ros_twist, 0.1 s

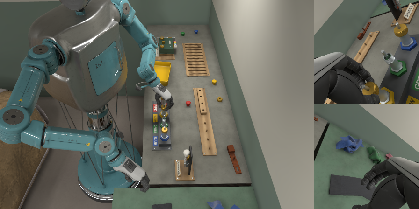R 508 -360 202, 0 0 -100, 100 0 0, 42, tips 15 18 124, 24 75 126, 7 76 125. L 353 135 92, 0 1 -100, -100 -5 0, 20, tips 16 -29 124, 24 -65 126, 5 -64 125. Base. Camera 843 -773 1139, -36 61 -71, 87 50 -1

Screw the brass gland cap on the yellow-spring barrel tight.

right_twist: {linear: {x: 0.000, y: 0.000, z: 0.000}, angular: {x: 0.00, y: 0.00, z: 0.00}}
right_gripper: {position: 0.042}
right_thumb: {thumb_x: 0.000, thumb_y: 0.000, thumb_z: 0.000}
right_index: {index_x: 0.000, index_y: 0.000, index_z: 0.000}
right_middle: {middle_x: 0.000, middle_y: 0.000, middle_z: 0.000}
left_twist: {linear: {x: -0.004, y: -0.004, z: -0.004}, angular: {x: 0.03, y: 0.02, z: -2.11}}
left_gripper: {position: 0.006}
left_thumb: {thumb_x: 0.000, thumb_y: 0.000, thumb_z: 0.000}
left_index: {index_x: 0.000, index_y: 0.000, index_z: 0.000}
left_middle: {middle_x: 0.000, middle_y: 0.000, middle_z: 0.000}
cmd_vel: {linear: {x: 0.000, y: 0.000}, angular: {z: 0.00}}
